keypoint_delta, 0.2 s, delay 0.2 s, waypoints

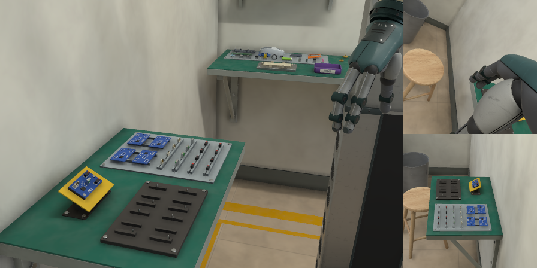R 251 212 542, 2 100 -1, -78 1 -63, 96, tips 15 -12 123, 21 105 124, 4 106 125. Base. Camera 427, 0 41 91, 100 0 0

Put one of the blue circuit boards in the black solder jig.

R410519518531481426552505526t500520501i500479501m500479500 B500500500
